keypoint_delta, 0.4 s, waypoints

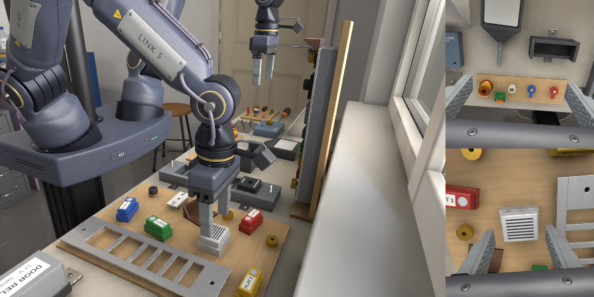R -5 328 429, 1 100 0, -42 0 -91, 59. L 126 145 875, 0 100 0, -43 0 -90, 110. Base. Camera 1149, 1 40 92, 100 -3 0

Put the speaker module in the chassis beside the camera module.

R498525500500500500499500500 L500500500500500500500500500 B500500500
